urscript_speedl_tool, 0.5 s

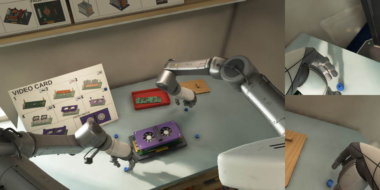R 198 865 775, 3 98 20, 99 0 -15, 37, tips 13 15 134, 16 89 136, 6 47 80, -11 43 71. L -103 867 433, 0 100 0, -100 0 6, 32, tips 15 -26 134, 26 -75 136, 6 -75 136, -11 -44 71. Base. Camera 1734, -2 72 70, 100 3 0

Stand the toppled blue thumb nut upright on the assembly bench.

speedl(in_tool([-0.015, 0.013, -0.006, -0.05, 0.35, 0.16]), a=5) # right
rq_move(209) # right
set_thumb([0.000, 0.011, 0.000]) # right
set_index([0.001, -0.022, -0.001]) # right
set_middle([-0.001, 0.000, -0.003]) # right
set_ring([0.000, 0.000, 0.000]) # right
speedl(in_tool([0.000, 0.000, 0.000, 0.00, 0.00, 0.00]), a=5) # left
rq_move(175) # left
set_thumb([0.000, 0.000, 0.000]) # left
set_index([0.000, 0.000, 0.000]) # left
set_middle([0.000, 0.000, 0.000]) # left
set_ring([0.000, 0.000, 0.000]) # left
set_base([0.000, 0.000, 0.000])
